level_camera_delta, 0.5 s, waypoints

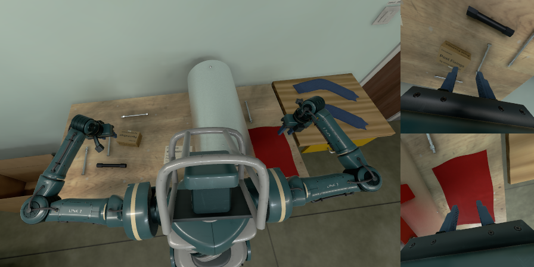R 398 782 440, -14 99 -1, 99 14 7, 42. L -444 776 419, -3 96 27, -99 1 -15, 42. Base. Camera 1728, -1 87 49, 100 1 0

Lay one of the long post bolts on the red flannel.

R430542680500499499500 L359558413500499500500 B500500500
